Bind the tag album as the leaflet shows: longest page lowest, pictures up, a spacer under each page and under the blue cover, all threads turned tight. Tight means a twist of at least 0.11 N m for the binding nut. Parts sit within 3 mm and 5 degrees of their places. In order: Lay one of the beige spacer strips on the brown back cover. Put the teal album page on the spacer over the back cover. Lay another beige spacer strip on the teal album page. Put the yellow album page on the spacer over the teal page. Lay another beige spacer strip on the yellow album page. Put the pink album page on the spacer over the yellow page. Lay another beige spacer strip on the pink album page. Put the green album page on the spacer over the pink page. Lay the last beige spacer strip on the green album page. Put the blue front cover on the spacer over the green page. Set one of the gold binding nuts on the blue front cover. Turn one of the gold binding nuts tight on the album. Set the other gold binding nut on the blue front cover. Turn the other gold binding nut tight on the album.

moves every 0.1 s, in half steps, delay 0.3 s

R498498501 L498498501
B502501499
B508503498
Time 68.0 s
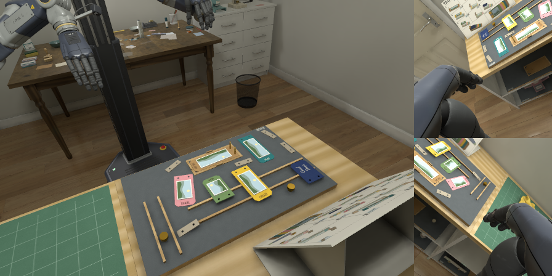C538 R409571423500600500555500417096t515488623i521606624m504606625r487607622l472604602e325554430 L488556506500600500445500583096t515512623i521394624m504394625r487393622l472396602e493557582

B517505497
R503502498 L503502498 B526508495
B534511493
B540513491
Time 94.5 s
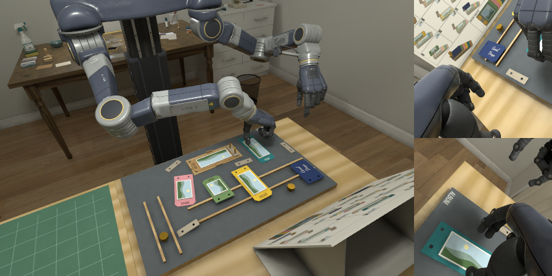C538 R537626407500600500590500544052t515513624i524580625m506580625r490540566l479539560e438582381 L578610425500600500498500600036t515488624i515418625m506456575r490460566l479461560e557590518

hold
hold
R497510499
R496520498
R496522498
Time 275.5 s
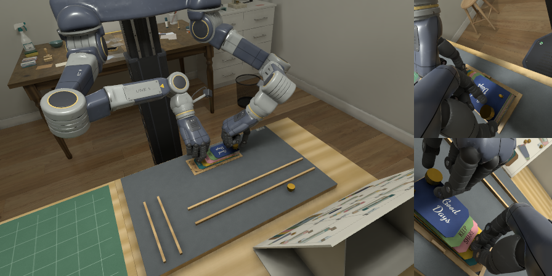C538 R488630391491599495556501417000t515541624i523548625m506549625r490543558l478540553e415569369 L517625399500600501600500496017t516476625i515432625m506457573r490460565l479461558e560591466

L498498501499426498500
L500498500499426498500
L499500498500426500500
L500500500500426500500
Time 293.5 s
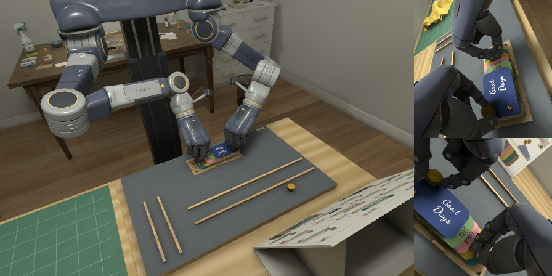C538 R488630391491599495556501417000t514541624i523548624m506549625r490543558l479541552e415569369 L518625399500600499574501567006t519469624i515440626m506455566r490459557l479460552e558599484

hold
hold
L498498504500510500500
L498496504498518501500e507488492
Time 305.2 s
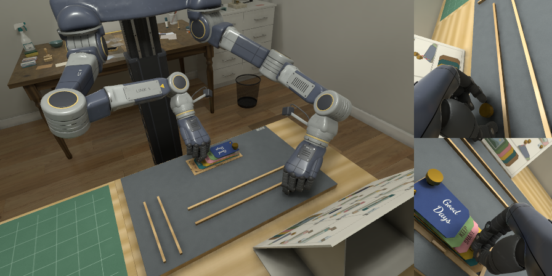C538 R488630391491599495556501417000t514541624i523548624m506549625r490543558l479541552e415569369 L553632359500600500569500572020t515477624i515429625m507456574r490460566l479461559e557582451

Lt500496500i500506500
Lt500494500i500506500
Li500506500
Lt500495500i501506500
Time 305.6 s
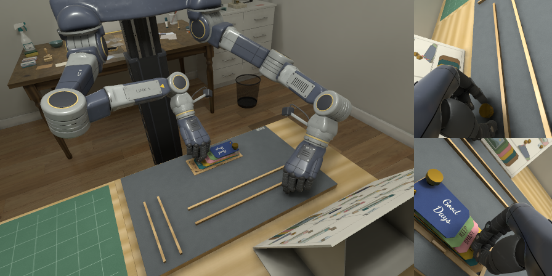C538 R488630391491599495556501417000t514541624i523548624m506549625r490543558l479541552e415569369 L553632359500600500569500572015t515475625i515433626m507456574r490460566l479461559e557582451

Lt500499499i500503499
Lt500495498i501507498m500501499r500500499l500500499
Lt501491497i502510496m500500497r500500497l501500497
Li501508498
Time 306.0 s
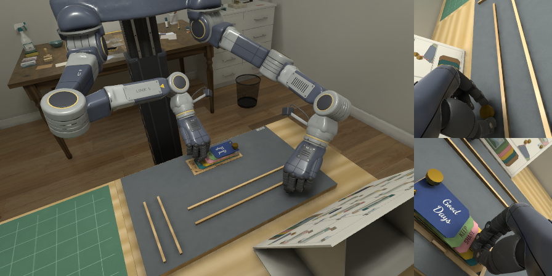C538 R488630391491599495556501417000t514541624i523549624m506549625r490543558l479541552e415569369 L553632359500600500569500572009t515471625i515438626m507456574r490460566l479461559e557582451

Lt501490498i501508498m500500497r500500497l501499497
Lm500500497r500500497
Lt501491498m500500497r500500497l500500498
L498496501m500500497r500500497l500500498
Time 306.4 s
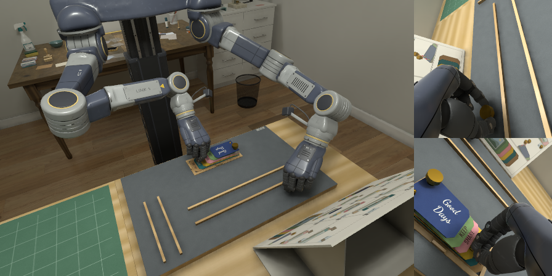C538 R488630391491599495556501417000t514541624i523548624m506549625r490543558l479541552e415569369 L553632359500600500569500572008t515470624i516439626m507456571r490460563l479461557e557582451

L498484501
L498466501m500500497r500499497l500499498
L498442501
L494426506m500500497l500499498
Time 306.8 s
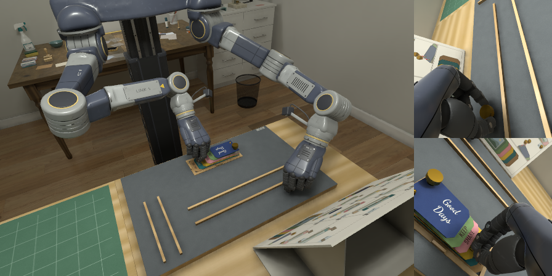C538 R488630391491599495556501417000t514541624i523548624m506549625r490543558l479541552e415569369 L553632359500600500569500572008t515470624i515439626m507456567r490460560l479460554e557582451

L481426523500502500500r500499499
L463440544500504500500e525490539
L447464565e526508557
L435488576502504499500m500499499r499499499l500499499e518526563
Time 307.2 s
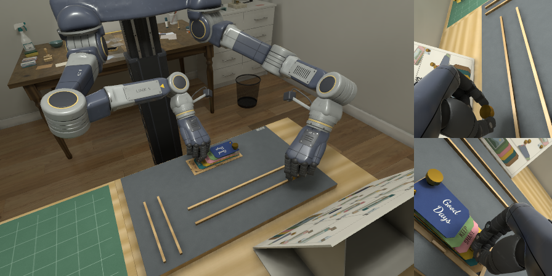C538 R488630391491599495556501417000t514541624i523548624m506549625r490543558l479541552e415569369 L553619360500600500569500572008t515470624i515439626m507456564r490459557l478459552e559578451

L429500582e511532563
L429502582501504502500e505532562
L429502582501504502500e502530559
L429502582e499528554
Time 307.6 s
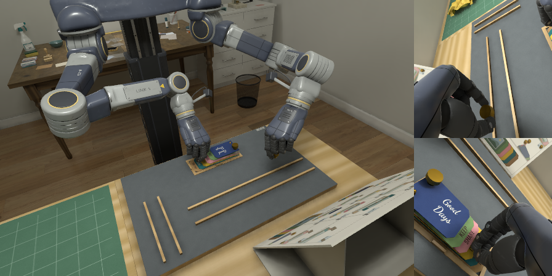C538 R488630391491599495556501417000t514541624i523549624m506549625r490543558l479541552e415569369 L541612375501600500571500570008t515470624i515439626m507455563r490458556l478458551e564580463

L429500582503502501500e495526551
L432504578503504501500e493524548
L441518566e488528544
L454532552e483532539
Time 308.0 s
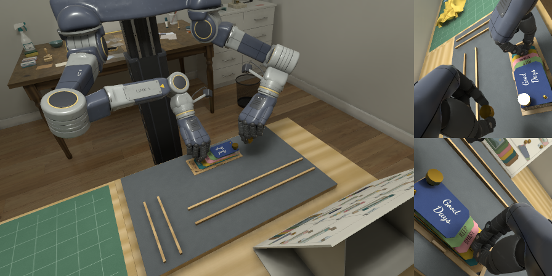C538 R488630391491599495556501417000t514541624i523549624m506549625r490543558l479541552e415569369 L526613393501600499572500569008t515470624i515439626m507455563r490458556l478458551e565586477

L473538529500502500500e484528528
L490538510
L498524501
hold
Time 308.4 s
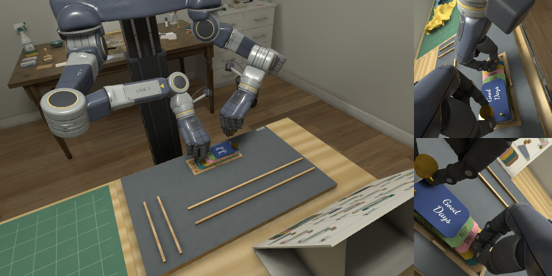C538 R488630391491599495556501417000t514541624i523549624m506549625r490543558l479541552e415569369 L514617406501600500573500568008t515470624i515439626m507455563r490458556l478458551e562593487

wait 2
L497502499
L496504498498502501500
L496506498
L499506498
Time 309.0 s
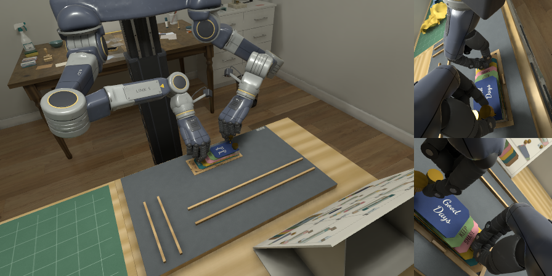C538 R488630391491599495556501417000t514541624i523548624m506549625r490543558l479541552e415569369 L514621407501600500574500567008t515470624i515439626m507455563r490458556l478458551e560596490

L499508498
L498508501
L498506501
L498504501
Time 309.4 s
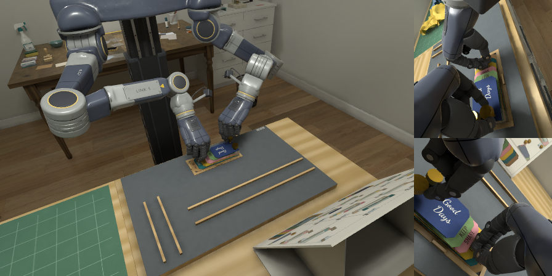C538 R488630391491599495556501417000t514541624i523548624m506549625r490543558l479541552e415569369 L514623406500600499574501567008t515470624i515439626m507455563r490458556l478458551e560597490

hold
hold
hold
Lt501496499i501504499m500500501r500500501l500500501
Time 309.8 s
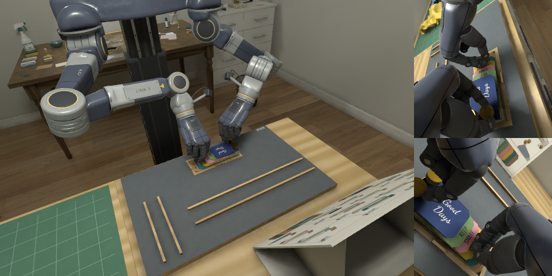C538 R488630391491599495556501417000t514541624i523548624m506549625r490543558l479541552e415569369 L514624406500600499574501567008t515470624i515439626m507455563r490458556l478458551e559597491

Lt500504500i500496500m500500502r500501502
Lt500505500i500495500m500500503r500501503l500501502
Ll501501502
Lt501502500i499498500m500500502r500500502
Lm500500502r500500502l501500501
Lt502499500i500501500l500500501
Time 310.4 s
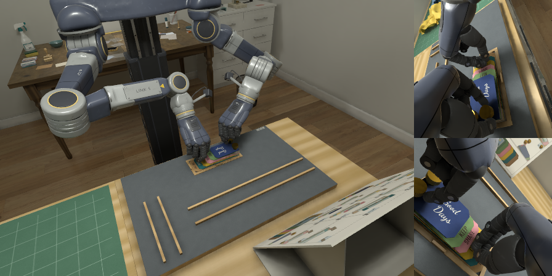C538 R488630391491599495556501417000t514541624i523548624m506549625r490543558l479541552e415569369 L514624406500600499574501567013t515473624i515436626m507455565r490459558l478458552e559598491

Lt501495499i501505499m500500502l500500501
Lt500490498i501511498r500500501
Lt500487498i501513498
Lt498490498i502511498l501500501
Lt497490498r500500501
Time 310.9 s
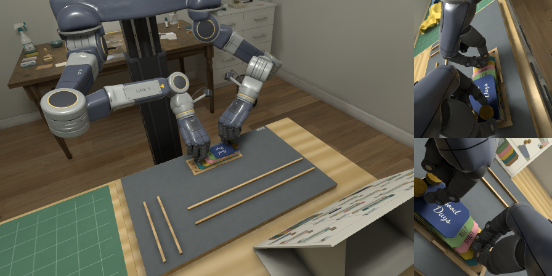C538 R488630391491599495556501417000t514541624i523548624m506549625r490543558l479541552e415569369 L514624406500600499574501567011t516472624i516437625m507455568r490459561l478459554e559597491

Li503511497m500500501
Lt496489498i503511497
Lt496488498i504512497
Lt497487498i504512497
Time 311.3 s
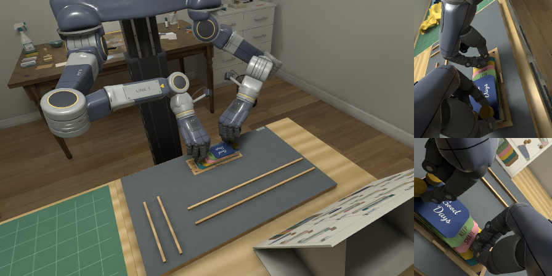C538 R488630391491599495556501417000t514541624i523549624m506549625r490543558l479541552e415569369 L514624406500600499574501567008t514470624i516439626m507455569r490459562l479459555e559597491

L499502498t498486498i503512497
Lt499486498i501512497
hold
Lt496497499i503501499
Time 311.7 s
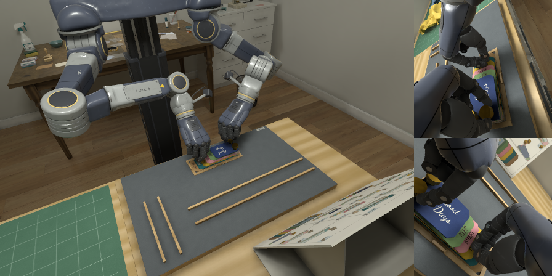C538 R488630391491599495556501417000t514541624i523549624m506549625r490543558l479541552e415569369 L514624407500600499574501567005t508468625i522441626m507455569r490459562l479459555e559597491

Lt495500499i505498499
Li505497500
Lt500504500i500495500
Lt507507500i493493500
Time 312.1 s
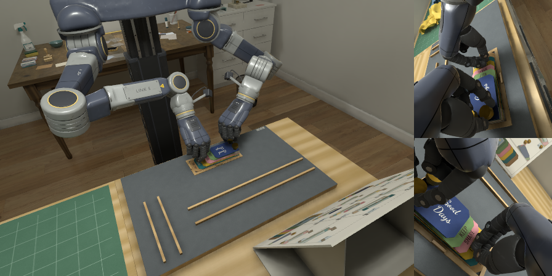C538 R488630391491599495556501417000t514541624i523548624m506549625r490543558l479541552e415569369 L514624406500600499574501567002t503466625i527444626m507455569r490459562l479459555e559597491

Lt513507500i487493500
Lt514505500i488495500
Lt509499500i493501500
Lt504493499i498508499
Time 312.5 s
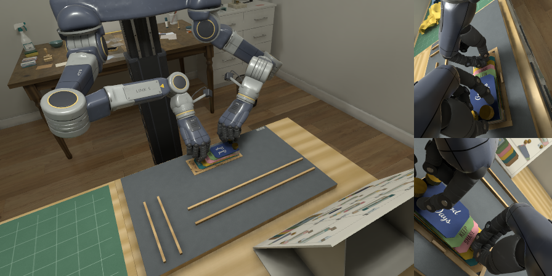C538 R488630391491599495556501417000t514541624i523548624m506549625r490543558l479541552e415569369 L514625406500600499574501567010t505471624i525437626m507455569r490459562l479459555e559598490

Lt501488498i501513498
Lt498489498i502512498
hold
Lt497489497i502510497
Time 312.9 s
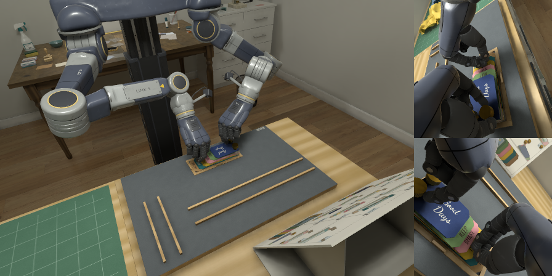C538 R488630391491599495556501417000t514541624i523548624m506549625r490543558l479541552e415569369 L514625406500600499574501567009t516470624i515438626m507455569r490459562l479459555e559598490

Lt497489497i503511496
Lt496488497i504511496
Lt496487497i504511496
Lt497486498i504512497
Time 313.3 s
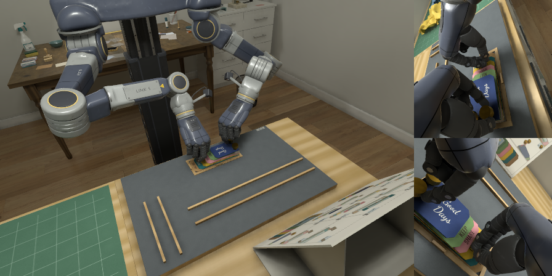C538 R488630391491599495556501417000t514541624i523548624m506549625r490543558l479541552e415569369 L513625406500600499574501567008t514470625i516439626m507455569r490459562l479459555e559598490

Lt498486498
Lt500486498i501512497
Lt497496500i503502500
Lt496499500i504499500
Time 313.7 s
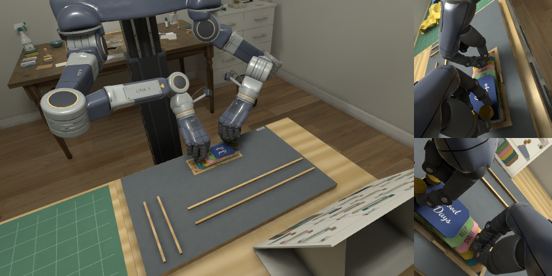C538 R488630391491599495556501417000t514541624i523548624m506549625r490543558l479541552e415569369 L514625406500600499574501567005t507468625i523442626m507455569r490459562l479459555e559598491

Lt495501500i504497500
Lt499503499i502496500
Lt505506499i496494500
Lt511508500i489493500
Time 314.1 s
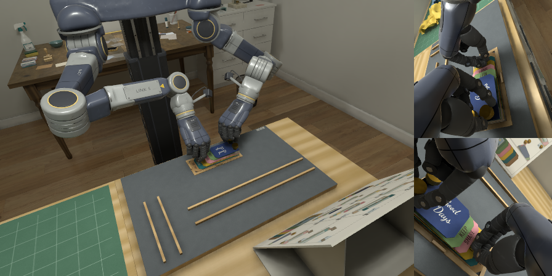C538 R488630391491599495556501417000t514541624i523548624m506549625r490543558l479541552e415569369 L514625406500600499574501567002t501466625i528443626m507455569r490459562l479459555e559598491

Lt514506500i486495500
Lt511502500i491499500
Lt506495499i497505499
Lt502489498i501511498
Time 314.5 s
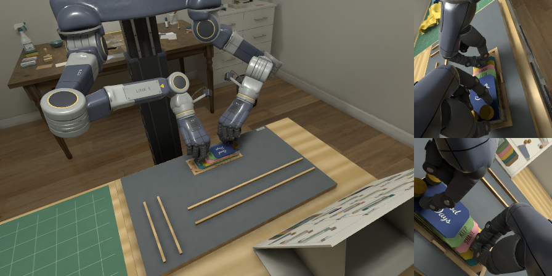C538 R488630391491599495556501417000t514541624i523548624m506549625r490543558l479541552e415569369 L514625406500600499574501567012t508472624i522435626m507455569r490459562l479459555e559598490

Lt500487498i501513498
Lt498490498
Lt497490497i502510497
Lt497489497i503511496
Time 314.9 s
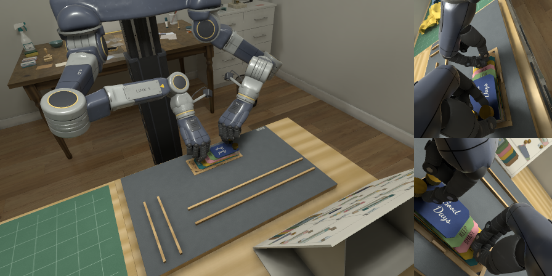C538 R488630391491599495556501417000t514541624i523548624m506549625r490543558l479541552e415569369 L514625406500600499574501567009t516470624i516439626m507455569r490459562l479459555e559598490

Lt496488497i504511496
Li504511497
Lt497486498i504512497
Lt498486498i503512497
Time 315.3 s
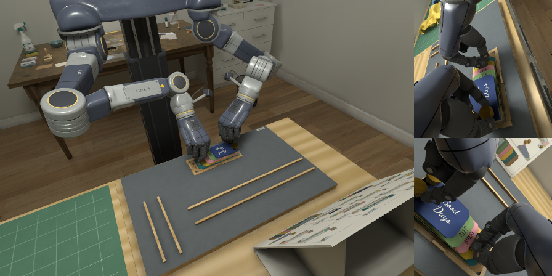C538 R488630391491599495556501417000t514541624i523548624m506549625r490543558l479541552e415569369 L513625406500600499574501567008t513470624i517439626m507455569r490459562l479459555e559598490

Lt499485498i502512497
hold
Lt496498500i503500500
Lt494500499i504497500
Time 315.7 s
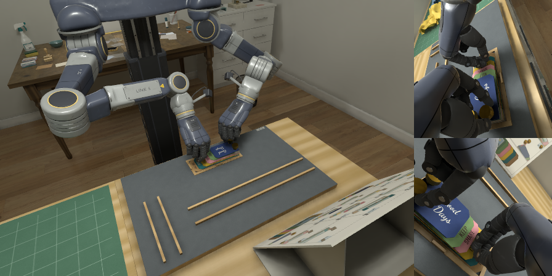C538 R488630391491599495556501417000t514541624i523548624m506549625r490543558l479541552e415569369 L514624406500600499574501567004t507468625i524443626m507455569r490459562l479459555e559598491

Lt496502499i503496500
Lt501505500i498494500
Lt509507500i492493500
Lt514507500i487494500
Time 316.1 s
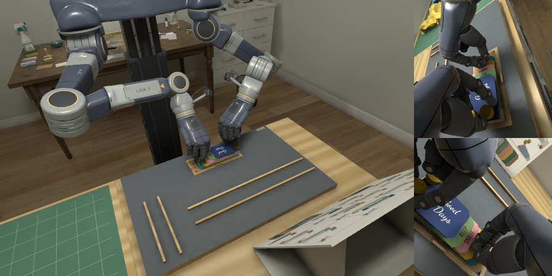C538 R488630391491599495556501417000t514541624i523548624m506549625r490543558l479541552e415569369 L514625406500600499574501567002t500466624i529443626m507455569r490459562l479459555e559597491

Lt513503500i489497500
Lt507498499i494503499
Lt503492498i499509498
Lt501488498i501513498
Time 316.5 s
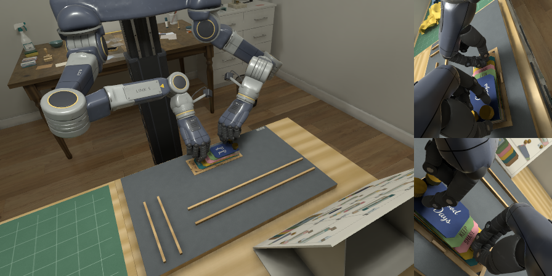C538 R488630391491599495556501417000t514541624i523548624m506549625r490543558l479541552e415569369 L514625406500600499574501567012t509472624i521435626m507455569r490459562l479459555e559598490

Lt499489498i502511498
Lt498490498
Lt497489498
Lt497489497i504511496
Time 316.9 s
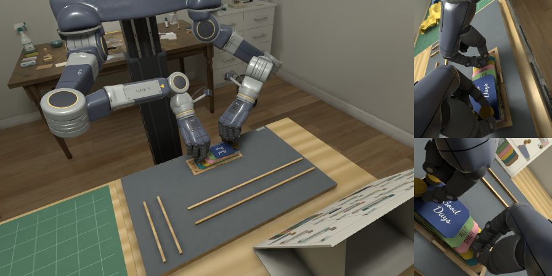C538 R488630391491599495556501417000t514541624i523548624m506549625r490543558l479541552e415569369 L514625406500600499574501567008t516470624i515439626m507455569r490459562l479459555e559598490

Lt496488497
Lt497487498i504512497
Lt498486498i503512497
Lt499486498i502512497
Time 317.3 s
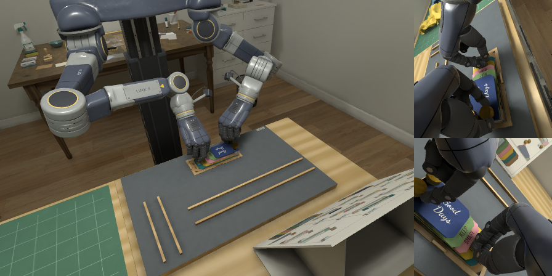C538 R488630391491599495556501417000t514541624i523548624m506549625r490543558l479541552e415569369 L514624406500600499574501567008t512469624i518439626m507455569r490459562l479459555e559598490

Lt501486498i501512497
Lt497497500i503502500
Lt495500500i504499500
Li504497500
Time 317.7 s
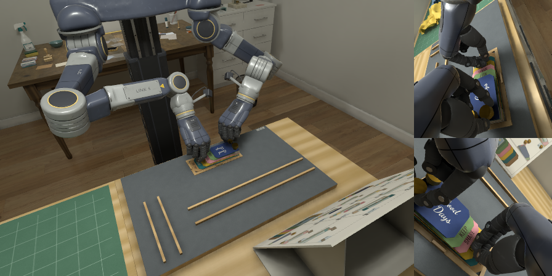C538 R488630391491599495556501417000t514541624i523548624m506549625r490543558l479541552e415569369 L514624406500600499574501567004t506467625i524442626m507455569r490459562l479459555e559597491

Lt500503499i501495500
Lt506506499i494493500
Lt512508500i488493500
Lt514506500i488495500
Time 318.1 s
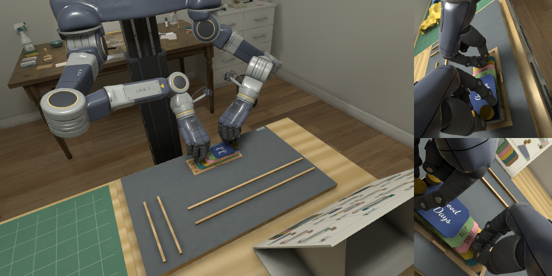C538 R488630391491599495556501417000t514541624i523548624m506549625r490543558l479541552e415569369 L514625406500600499574501567003t500466625i529443626m507455569r490459562l479459555e559598490

Lt510501500i492500500
Lt505494499i498506499
Lt501488498i500512498
Lt500488497i501512497
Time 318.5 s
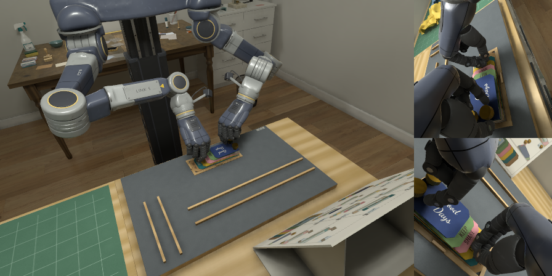C538 R488630391491599495556501417000t514541624i523548624m506549625r490543558l479541552e415569369 L514625406500600499574501567014t514474624i517434626m507455569r490459562l479459555e559598490

Lt498490497
Lt497490498i502511497
Lt496489498i503511497
Lt496488498i505511497
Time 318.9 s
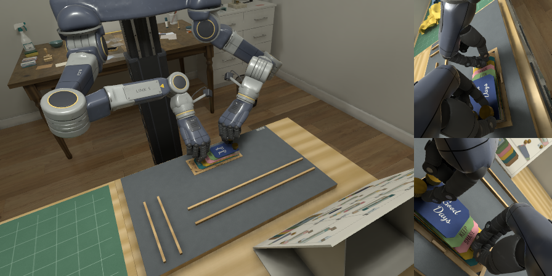C538 R488630391491599495556501417000t514541624i523548624m506549625r490543558l479541552e415569369 L514625406500600499574501567008t516470624i515439626m507455569r490459562l479459555e559598490

Lt496487497i505511497
Lt497486497i504512496
Lt498486498i502512497
Lt499486498i500512497
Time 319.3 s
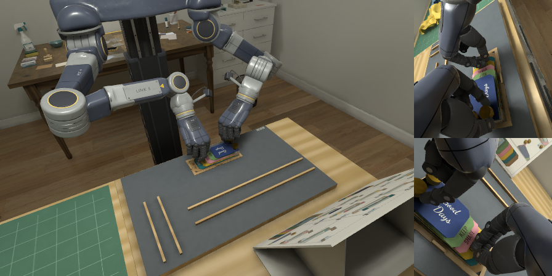C538 R488630391491599495556501417000t514541624i523548624m506549625r490543558l479541552e415569369 L513625406500600499574501567008t513470625i518439626m507455569r490459562l479459555e559598491

Li499512497
Lt496498500i503500500
Lt495501500i505497500
Lt497503500i503496500
